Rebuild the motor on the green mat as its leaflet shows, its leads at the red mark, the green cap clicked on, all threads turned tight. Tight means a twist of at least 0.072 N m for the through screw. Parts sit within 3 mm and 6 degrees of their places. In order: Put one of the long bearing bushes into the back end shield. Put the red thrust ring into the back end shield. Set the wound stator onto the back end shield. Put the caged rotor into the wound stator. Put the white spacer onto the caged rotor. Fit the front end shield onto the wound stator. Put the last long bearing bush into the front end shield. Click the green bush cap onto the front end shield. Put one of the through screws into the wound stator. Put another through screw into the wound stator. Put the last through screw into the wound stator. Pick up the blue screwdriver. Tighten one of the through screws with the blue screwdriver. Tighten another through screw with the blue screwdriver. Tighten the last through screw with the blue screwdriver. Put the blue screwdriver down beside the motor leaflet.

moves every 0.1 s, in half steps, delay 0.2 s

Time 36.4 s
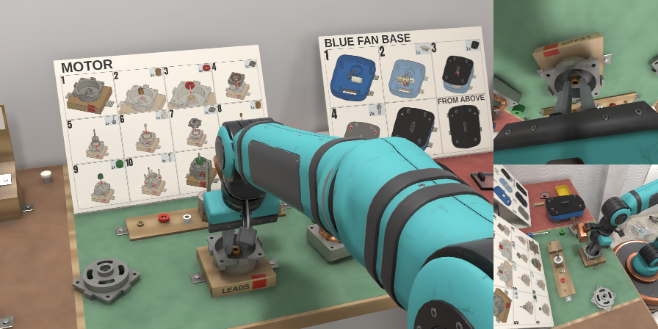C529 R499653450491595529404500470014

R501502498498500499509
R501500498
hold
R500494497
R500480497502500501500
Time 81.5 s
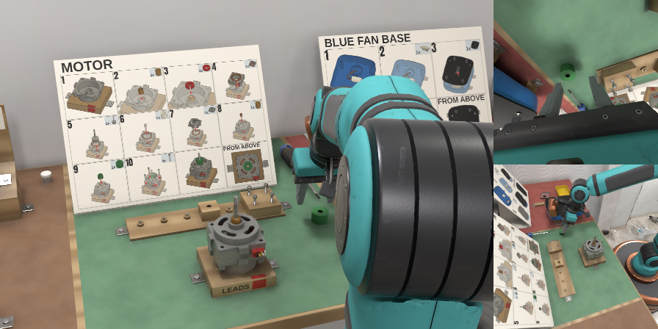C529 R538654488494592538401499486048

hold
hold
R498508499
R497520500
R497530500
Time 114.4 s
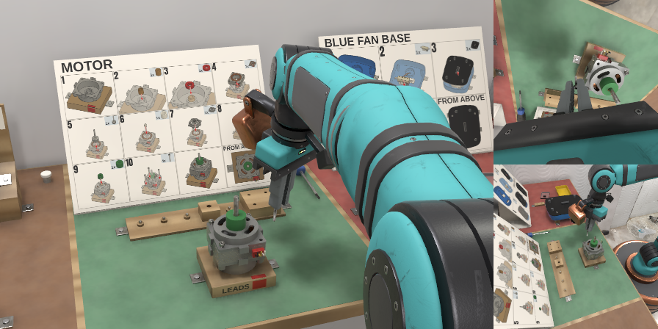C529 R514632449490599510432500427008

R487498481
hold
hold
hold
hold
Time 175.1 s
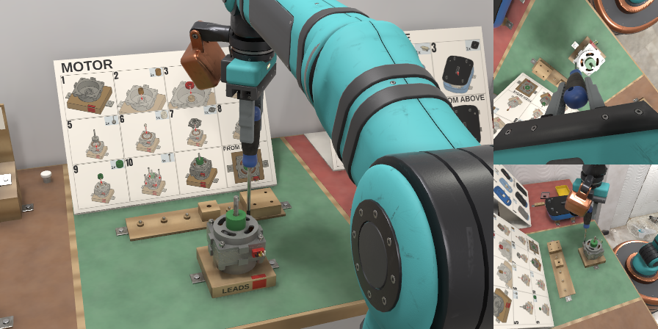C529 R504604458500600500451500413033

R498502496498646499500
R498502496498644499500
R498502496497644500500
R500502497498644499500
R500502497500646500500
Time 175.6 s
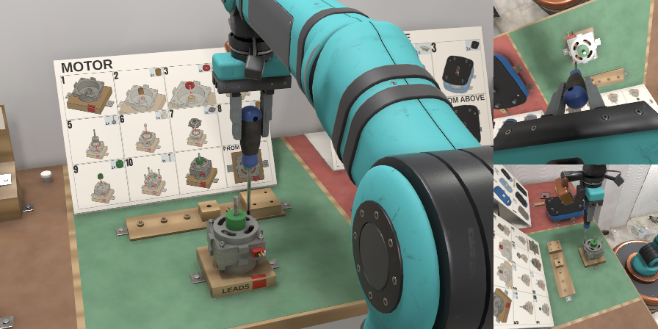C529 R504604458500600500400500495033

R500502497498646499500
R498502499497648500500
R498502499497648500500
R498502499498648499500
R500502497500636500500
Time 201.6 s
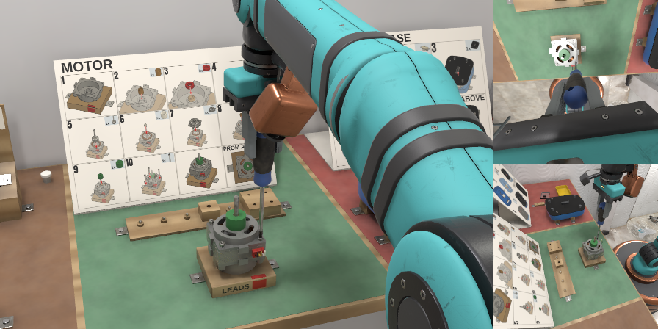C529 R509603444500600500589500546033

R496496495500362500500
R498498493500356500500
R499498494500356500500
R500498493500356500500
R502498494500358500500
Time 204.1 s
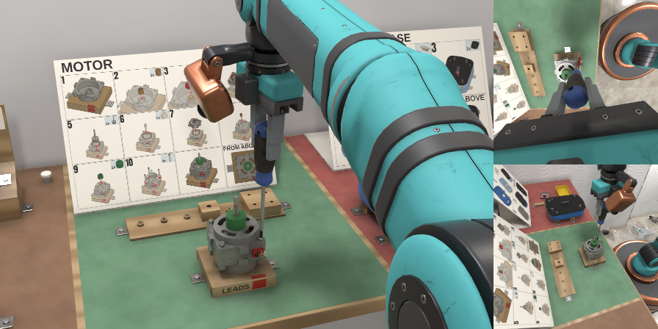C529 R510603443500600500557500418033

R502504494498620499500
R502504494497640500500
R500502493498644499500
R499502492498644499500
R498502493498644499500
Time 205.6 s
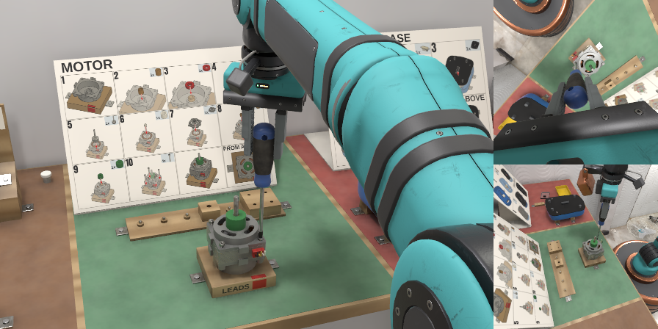C529 R509604442500600500409500542033

R497502500500646500500
R500502500500644500500
R502502501499644502500
R502502501499644502500
R502502501497646500500
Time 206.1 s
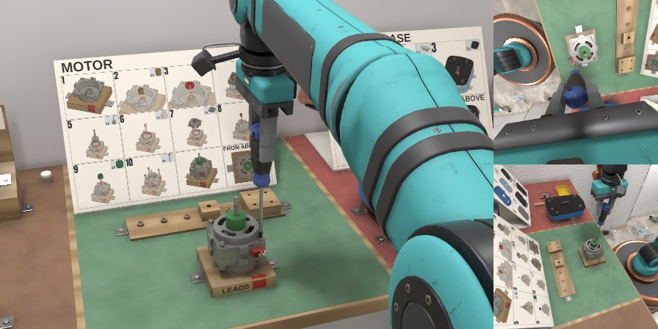C529 R508604443501600501488500599033

R502502501497646500500
R503502500499646502500
R503502500499618502500
R502502497499574502500
R501502498
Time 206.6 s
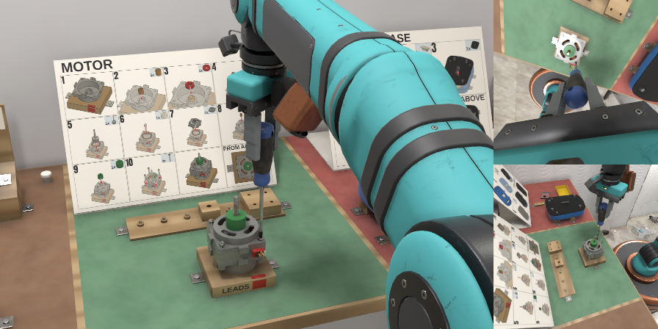C529 R509604443500600500578500563033

hold
hold
hold
R500498497
R500494497500492500500
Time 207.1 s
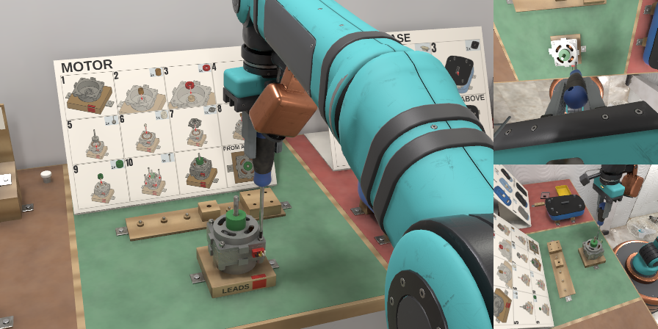C529 R509604444500600500590500544033

R498494496500456500500
R498494496500412500500
R499494494499376502500
R499496494499362502500
R499496494499358502500
R499498494500356500500
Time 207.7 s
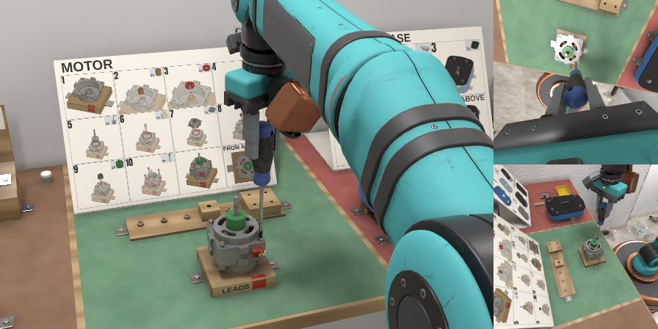C529 R508603443500600500559500581033

R499498494500356500500
R500498493500356500500
R500498493502358501500
R503498492502358501500
R502498494500358500500
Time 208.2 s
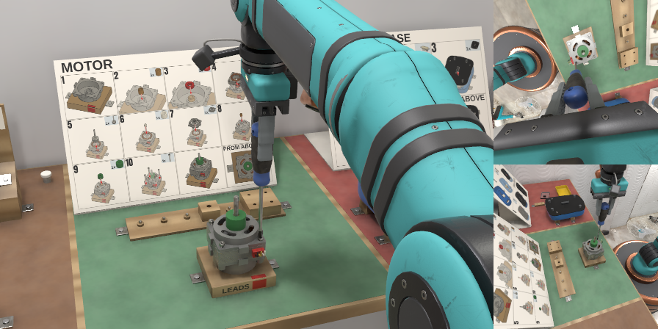C529 R508603443500600499462501593033

R504498495499356502500
R504498495500356500500
R505498496499356502500
R505498496500358500500
R504498498499358502500
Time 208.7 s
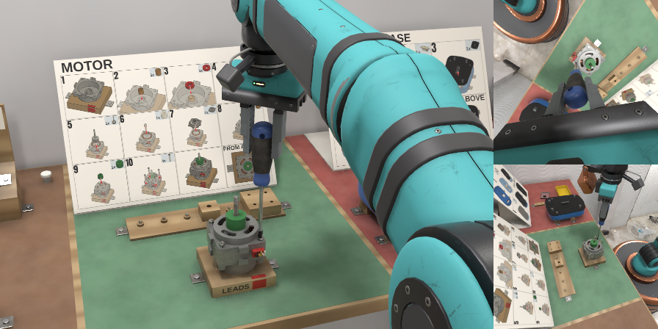C529 R509603442500600500401500517033

R506498499500358500500
R504498501499356502500
R504498501500356500500
R503498500500356500500
R502498501500358500500
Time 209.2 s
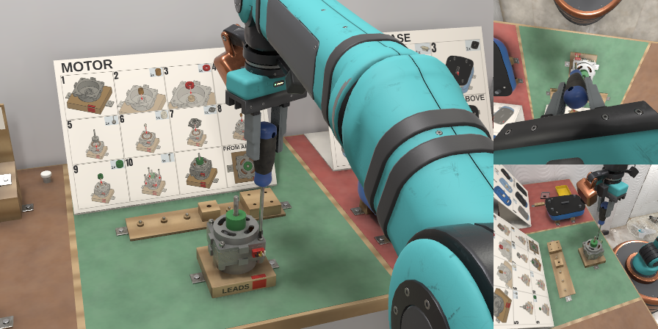C529 R510603442500600500434500425033

R502498501500358500500
R500498503498358499500
R500498503498360499500
R500500500500392500500
R501504498499440502500
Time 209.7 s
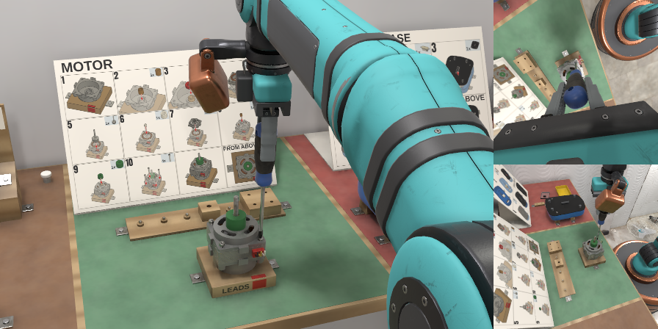C529 R510603443500600500528500404033

R501506496500512500500
R501504496498576499500
R501504496498620499500
R502502494497638500500
R500502493499644502500
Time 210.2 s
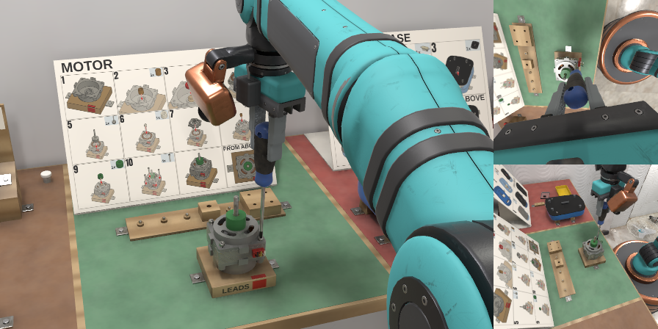C529 R510604443500600500541500409033

R500502493500644500500
R498502493498646499500
R496502495498644499500
R496502495497644500500
R496502495500644500500
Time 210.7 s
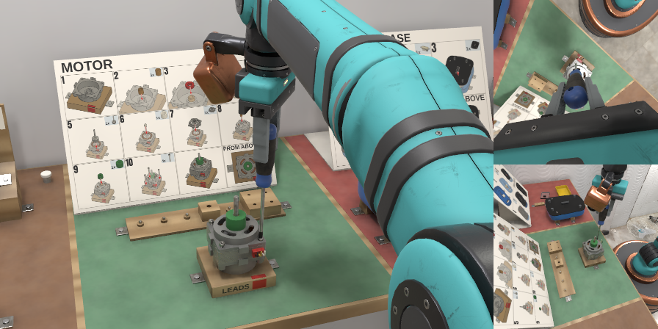C529 R510604442500600500445500416033

R496502495500646500500
R495502496500646500500
R497502498499646502500
R497502498499646502500
R497502500499646502500
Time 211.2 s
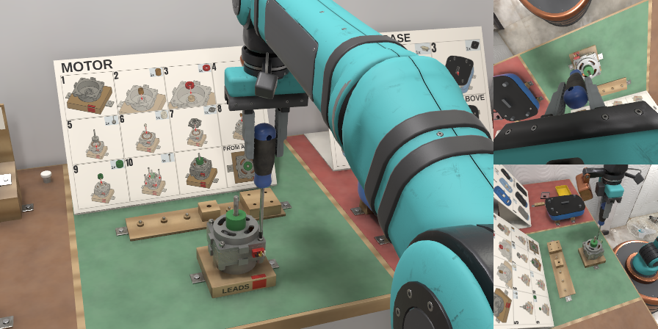C529 R509604442501600501400501503033

R497502500497646500500
R497502500497644500500
R499502502499644502500
R500502500500644500500
R500502500499646502500
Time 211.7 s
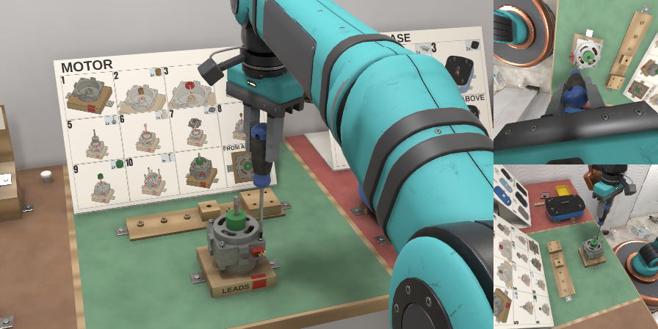C529 R508604443500600500450500586033

R500502503499646502500
R502502501499646502500
R502502501499646502500
R503502500499644502500
R503502500499616502500
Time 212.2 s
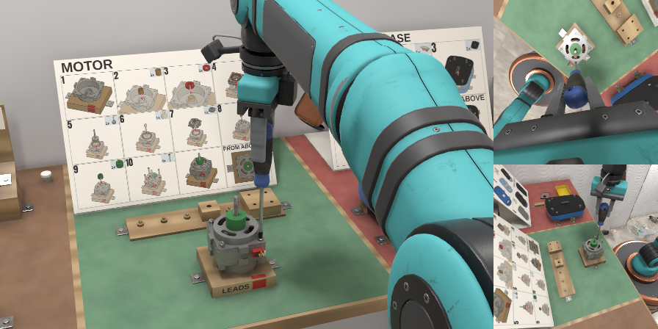C529 R508604443500600500547500588033

R503502500499574502500
hold
hold
hold
hold
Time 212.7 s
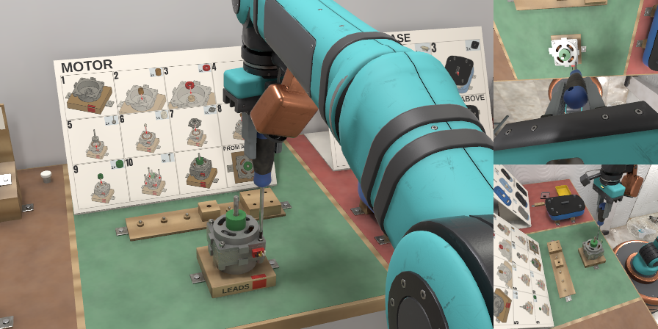C529 R509604444500600500590500544033

R500498497
R500494497500494500500
R500494497500456500500
R498494496500412500500
R498494496499376502500
R496496495500360500500
R499496494500356500500
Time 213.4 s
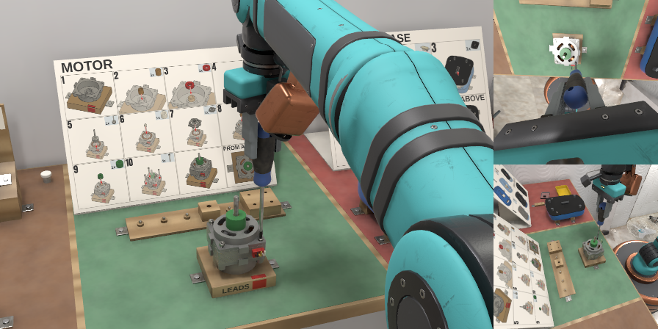C529 R509603443500600500574500567033

R499498494500356500500
R500498493500358500500
R500498493502358501500
R502498494502358501500
R502498494500358500500
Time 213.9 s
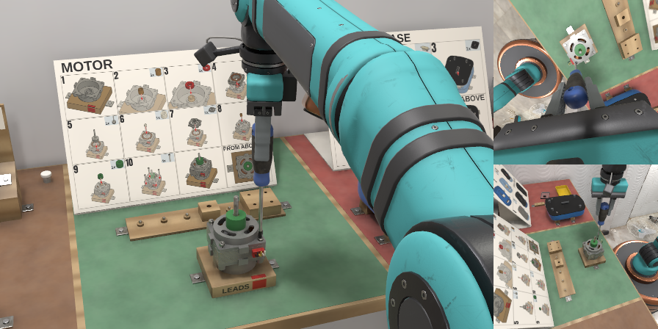C529 R508603443500600500482501598033

R504498495500356500500
R504498495500356500500
R504498495500356500500
R505498496500358500500
R504498498500358500500
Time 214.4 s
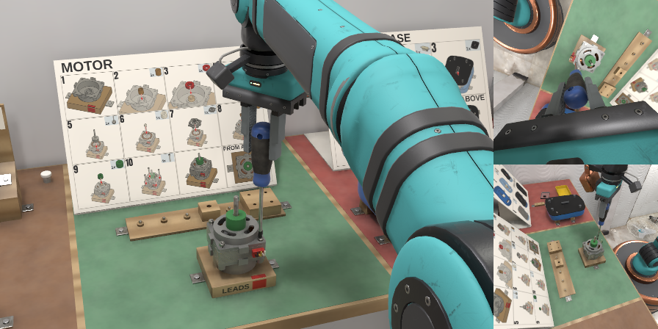C529 R509603442500600500407500536033

R504498498500358500500
R504498498500356500500
R506498499499356502500
R504496501499356502500
R504498501499358502500
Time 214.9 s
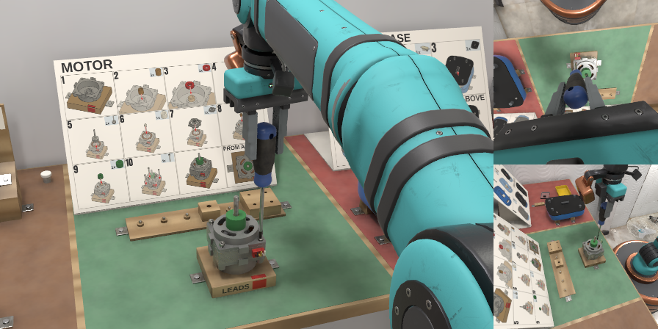C529 R509603442501600500420501440033

R502498501500358500500
R502498501500358500500
R500496503500356500500
R500498503498360499500
R499502502498394499500
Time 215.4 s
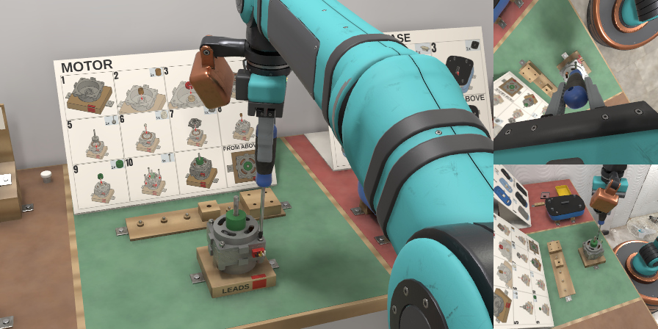C529 R510603443500600500508500400033

R500506500
R500506497500512500500
R502504494499574502500
R502504494499618502500
R500504493499638502500
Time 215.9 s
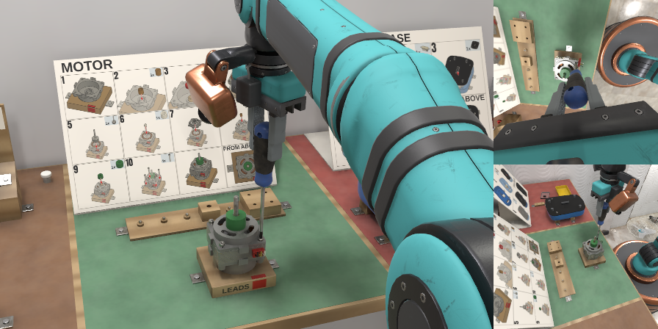C529 R510604443500600500555500416033

R500502493498644499500
R498502493498646499500
R498502493497646500500
R498502493499646502500
R498502493499644502500
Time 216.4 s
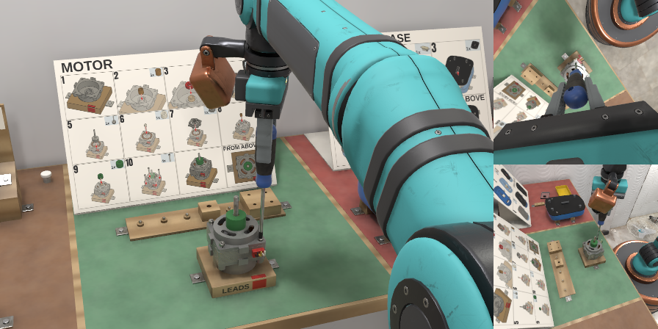C529 R510604443500600500463500407033

R496502495500644500500
R495502496497644500500
R495502496497646500500
R497502498499646502500
R497502498499646502500
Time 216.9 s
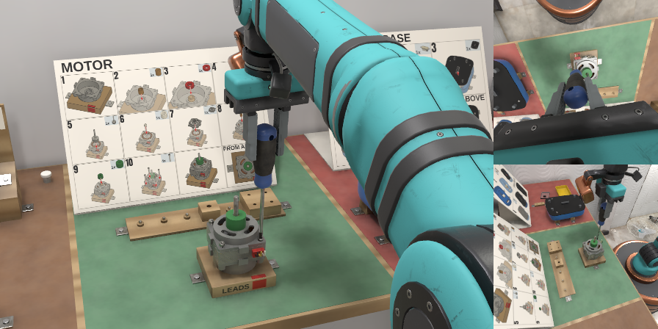C529 R509604442500600500402500482033

R496502499499646502500
R497502500497644500500
R497502500497644500500
R499502502499644502500
R499502502500642500500
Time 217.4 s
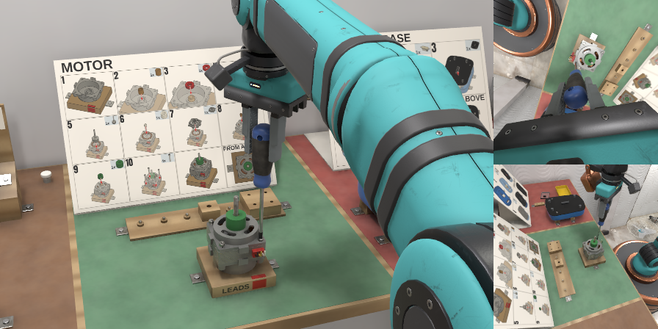C529 R509604442500600500433500574033

R499502502500606500500
hold
R501502498499522502500
hold
hold
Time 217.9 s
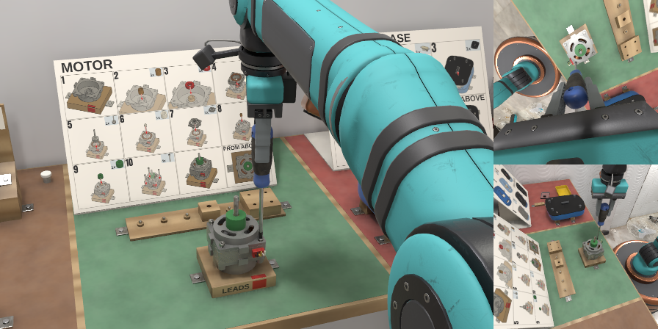C529 R508604443501600500502500600033

R500502497
R500502497500522500500
R500502500500562500500
R502502501499604502500
R502502501499628502500
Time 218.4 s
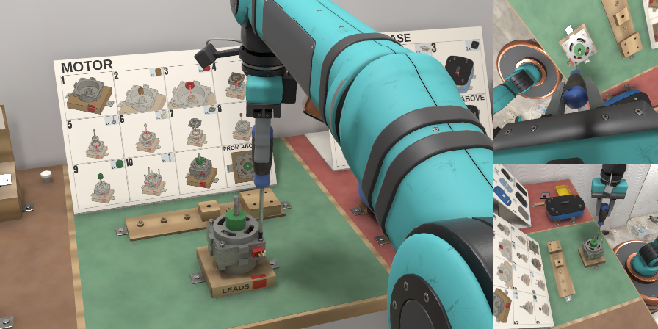C529 R508604443501600500508500600033

R503502500499618502500
R501502498500580500500
hold
R501502498499516502500
hold
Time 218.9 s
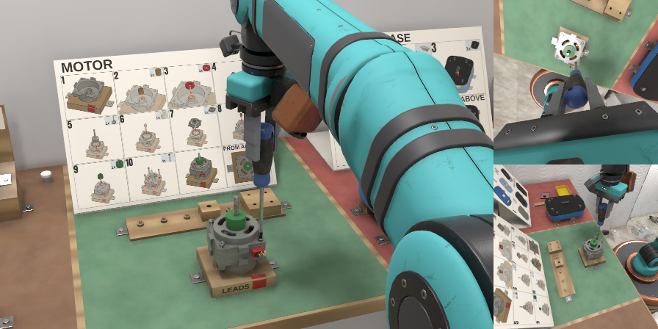C529 R509604443501600500570499571033

hold
R500500497500488500500
R500494497500472500500
R498484496500458500500
R501472496499448502500
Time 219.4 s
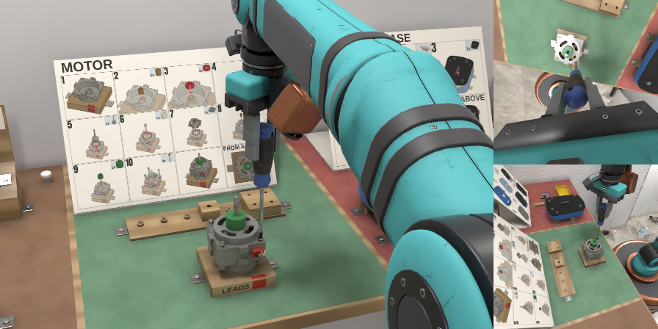C529 R509604444500600500571500571033

R499470494499420502500
R498478493500390500500
R494486491502368501500
R491490488502358501500
R491490486502356501500
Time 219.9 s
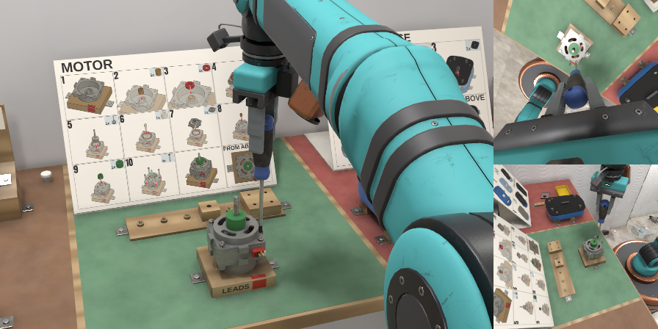C529 R508600443500600499525501597033

R487490483501354498500
R486492482501356498500
R484492481500356500500
R483494483500356500500
R483494483500354503500
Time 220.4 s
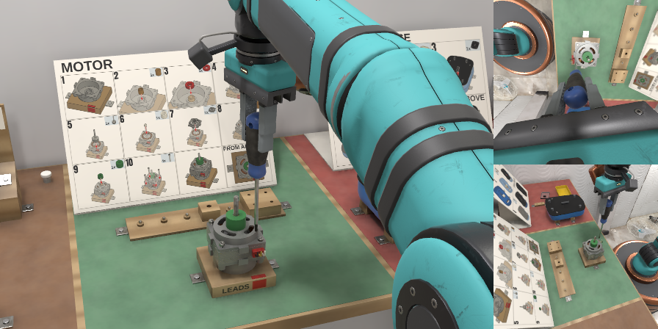C529 R506599440501600500430501572033

R482496484500354503500
R482496487499354502500
R482498491500356500500
R480498493500356500500
R479498495500356500500
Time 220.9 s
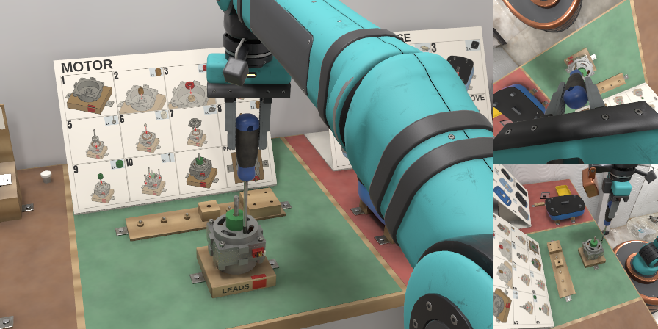C529 R502598438500600500403500477033

R480498497500354500500
R480498500500354500500
R480498503500354500500
R480498503499356502500
R483498503499356502500
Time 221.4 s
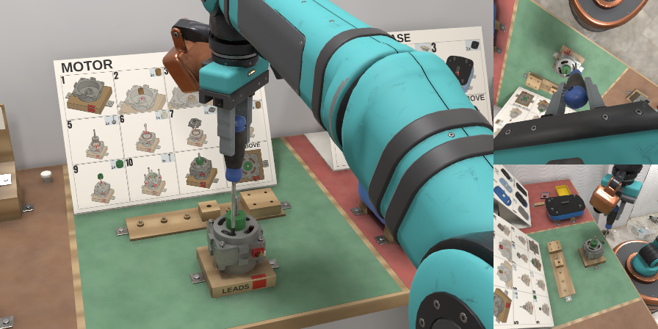C529 R498598437501600500470501405033

R486498502500354500500
R490500503500354500500
R493500502500354500500
R496502502498356499500
R496502502500356500500
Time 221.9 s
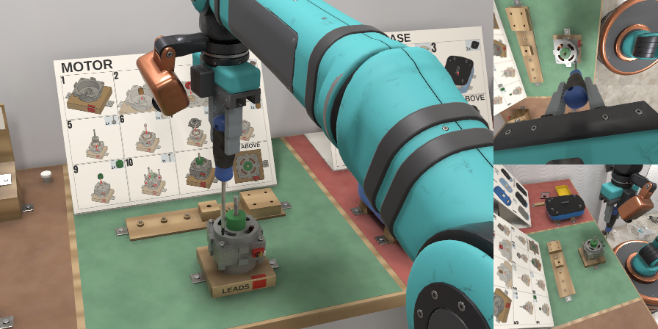C529 R494598438500600501566501425033

R497502500500362500500
R498502499500400500500
hold
hold
R500498497500496500500
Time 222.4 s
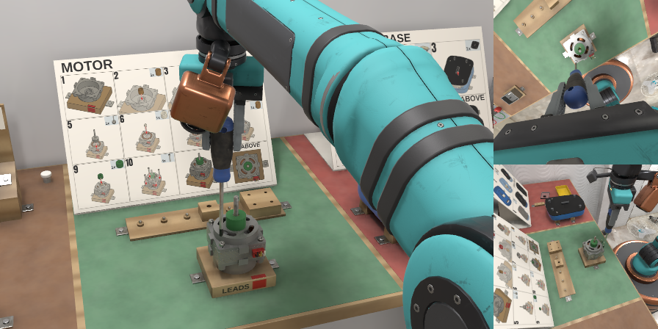C529 R494599439500600500600500507033

R500496497500498500500
hold
hold
R501506498
R501516498
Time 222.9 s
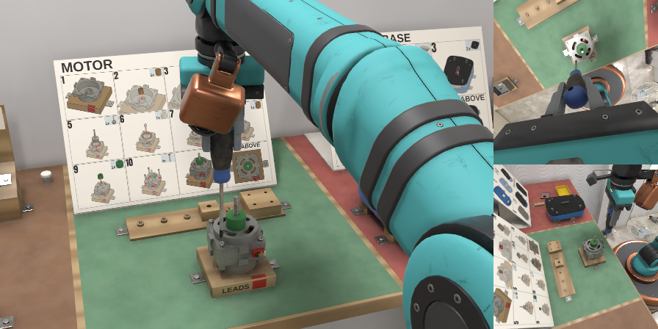C529 R494599439500600500599500511033

R501522498
R502520497500506500500
R504512498500544500500
R505506496500588500500
R505502496500624500500
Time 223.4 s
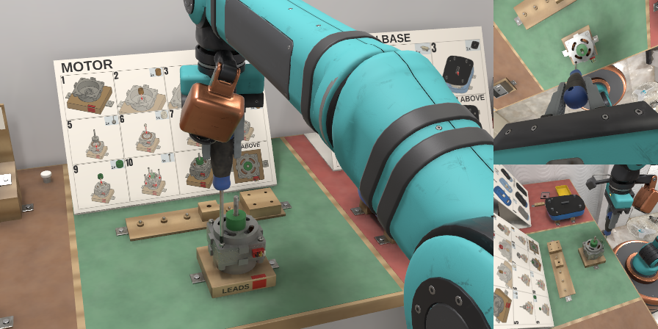C529 R494603439500600500600500506033

R504502495500638500500
R504502495500642500500
R504502495498644499500
R504502495497644500500
R503502492497644500500
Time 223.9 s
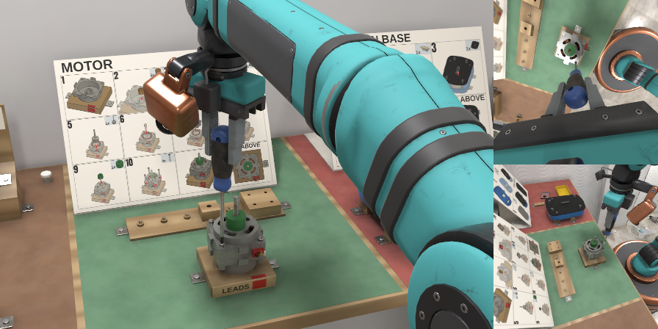C529 R494603438500600501565501424033

R502502491500644500500
R499502492500644500500
R499502492498644499500
R499502494497644500500
R498502493497642500500
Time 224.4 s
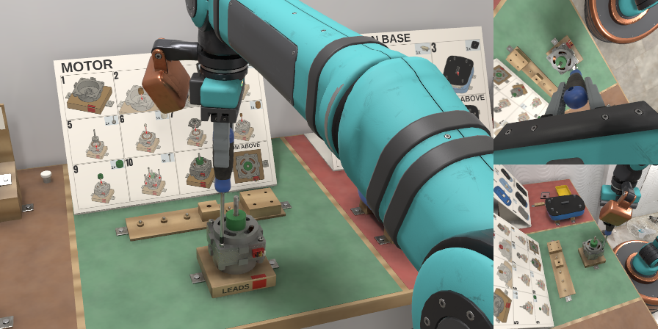C529 R494603437500600501470501405033

R496502495497642500500
R496502495497644500500
R495502496497644500500
R495502496499644502500
R495502496499644502500
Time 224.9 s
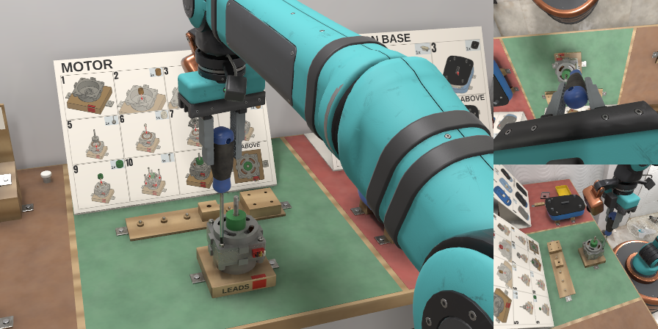C529 R494603437500600501403500475033

R496502499499644502500
R497502500499644502500
R496502502498642503500
R496502502499642502500
R499502502499644502500
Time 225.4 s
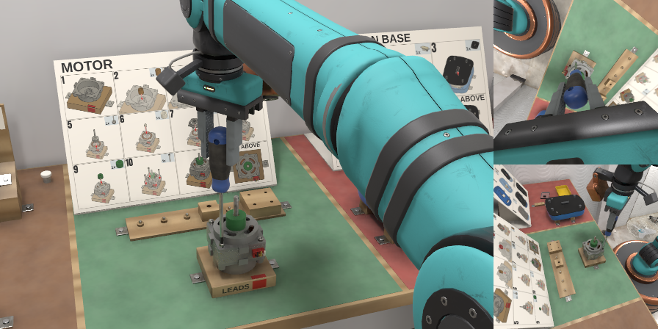C529 R493603437501600501427500569033

R499502502499644502500
R500502503499644502500
R500502503499644502500
R503502502499644502500
R503502502500644503500
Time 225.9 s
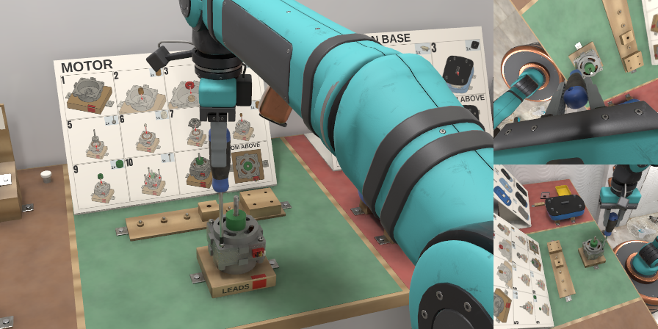C529 R493603438501600501520499598033

R504502501500624503500
R503502500499580502500
R501502498500538500500
hold
hold
